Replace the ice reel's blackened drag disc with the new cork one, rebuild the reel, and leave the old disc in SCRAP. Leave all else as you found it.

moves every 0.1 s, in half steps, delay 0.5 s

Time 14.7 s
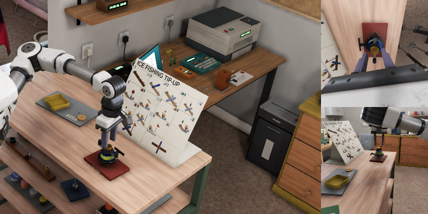C533 R490765586501600500441501420039e414714634

R500502500500612500500
R500504500498612502500e500500500
R500504500498612502500e496490499
R500502500500614500500
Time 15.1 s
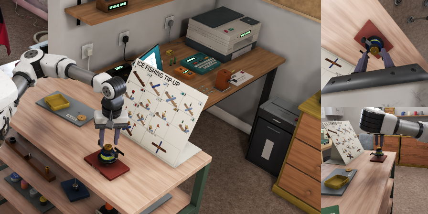C533 R490766586500600500401500487039e416721635

R500504500500614500500e502510502
R500504500500614500500e500500500
R498502500500602500500
R500502500500584500500
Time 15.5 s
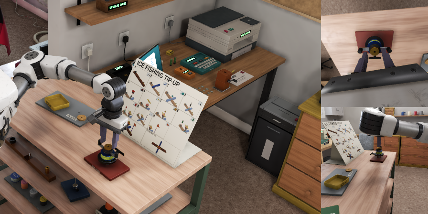C533 R490767586500600500421500562039e416723635

R500504500500556500500
R500502500
R500500500500506500500
hold
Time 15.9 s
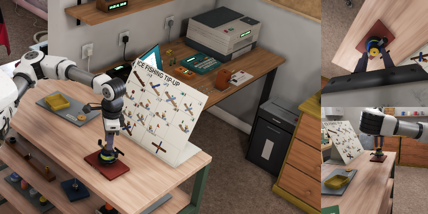C533 R490767586500600500490500599039e416723635

hold
R500506500
R500516498
R500518498
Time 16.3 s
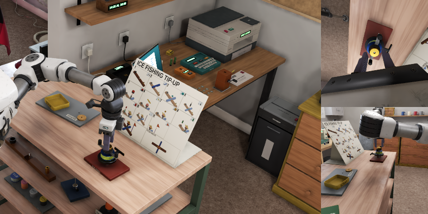C533 R490768586500600500523500597039e417726636

R500510500
hold
hold
R500500500500500500480
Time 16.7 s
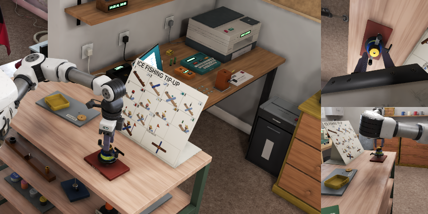C533 R490768586500600500523500597039e417726636

hold
hold
hold
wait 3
R500500500500488500500
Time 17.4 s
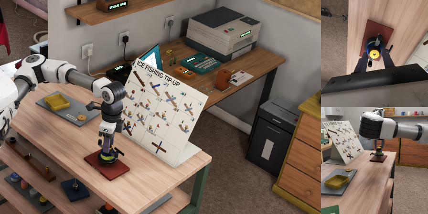C533 R490770586500600500523500597039e417727636

R500500500500468500490
R500500500500454500500
R500500500500450500500
R500500500500464500500
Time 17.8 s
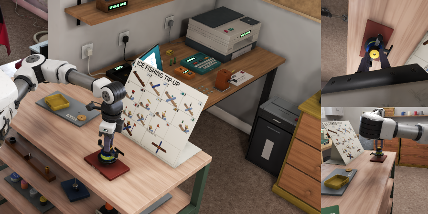C533 R490770586500600500523500597026e417727636

R500500500500482500500
hold
hold
R500500500500470500500
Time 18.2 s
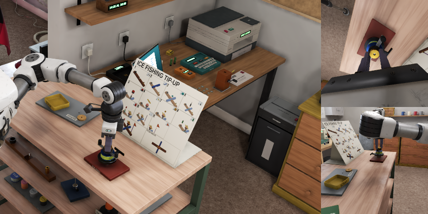C533 R490770586500600500500500600026e416726636

R500500500500436500500
R500500502500408500500
R500500502502394500500
R500500502502384500500
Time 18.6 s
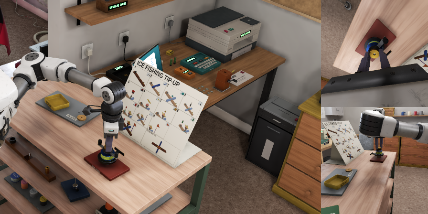C533 R490770586500600500488500599026e416724636

R500500502502382500500e492456490
R500500502502382500500
R500500502502382500500
R500500500502382500500e497478493
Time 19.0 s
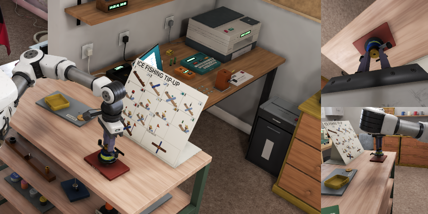C533 R490770586500600500443500582026e415721635

R500500500502382500500e501492496
R500500500502384502500e502494498
R500500500502382502500e504502501
R500500500502382500500
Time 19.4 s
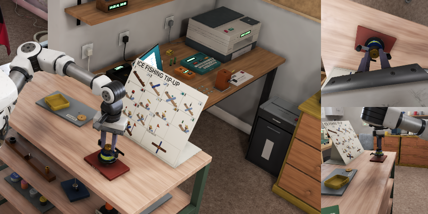C533 R490770586500600499401501514026e413714634

R500500500500382500500e500498498
R500500500500382500500e500500500
R500500500500382500500e500498500
R500500500500382500500e502502500
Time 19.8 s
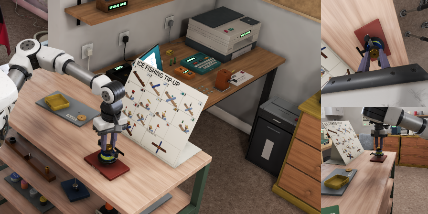C533 R490770586501600500423500436026e413711633

R500500500500382500500
R500500500502384500500e504506501
R502500500502384500500e502502500
R502500500502382500500e504506501
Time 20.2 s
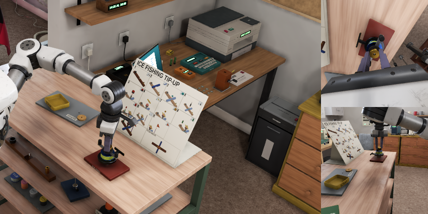C533 R490770586500600500496500400026e413710633

R502500500502382500500e502498498
R502500502502382500500e502494498
R500500502502384500500e504500499
R500500502502398502500
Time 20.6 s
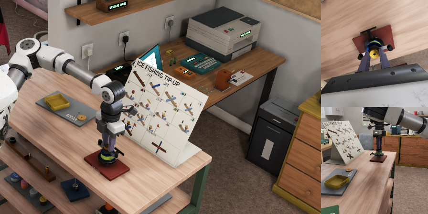C533 R490770586500600500571500430026e413710633

R500500502502418502500
R500500502502450502500e501484494
hold
hold
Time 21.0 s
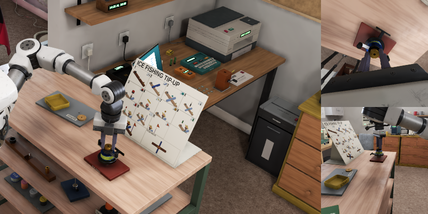C533 R490770586501600500600499505026e413710633

hold
R500500502500500502510
hold
hold
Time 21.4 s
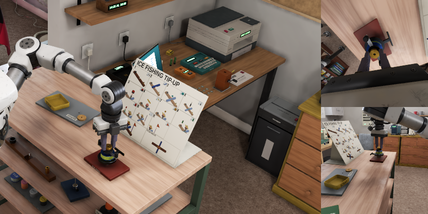C533 R490770586501600500585499552026e412708632

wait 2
R500500498500502500500
R500500498500516500500
R500500500500542500500
R500500502500572500500
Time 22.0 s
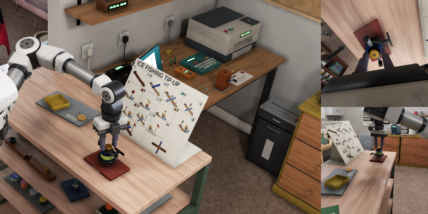C533 R490770586500600500585500553036e412708632

R500500500500598500500
R500500500500612500500
R500500498500616500500e508544512
R500502500500618500500
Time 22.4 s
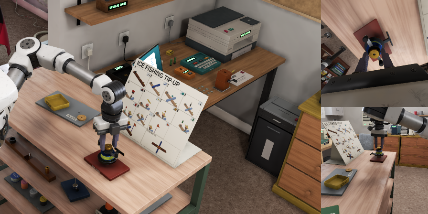C533 R490770586500600500589500546036e413709632

R500500500500618500500
R500500500500616502500
R500500500500616502500
R500502500498618500500
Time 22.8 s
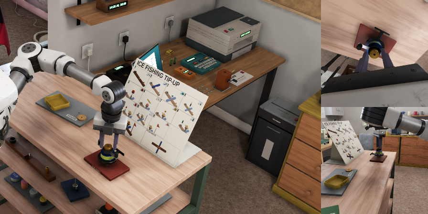C533 R490770586500600500598500478036e414714634

R500500500498618500500
R500500500500618500500e500500500
R500500500500618500500
R500500500500616500500e498494500
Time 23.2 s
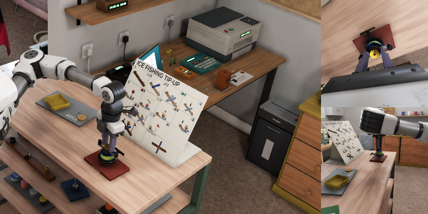C533 R490770586500600500550500413036e415722635

R500500500498616500500e498490498
R500500500500618500500
R500500500500618500500
R500500500500618502500e500496500
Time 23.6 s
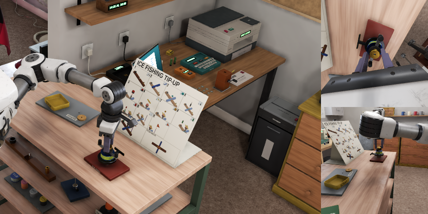C533 R490770586500600500469500405036e416726636

R500500500500616502500
R500498500500616500500
R500500498498618500500e498496500
R500500500500618500500e496488499
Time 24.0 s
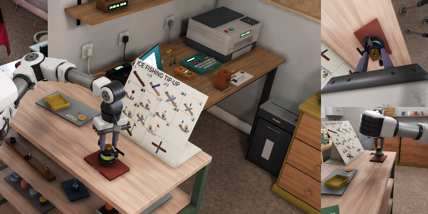C533 R490770586500600500409501459036e416725636

R500500500500618500500
R500500500500618502500e504508501
R500502500500618502500e498490500
R500500500500606500500
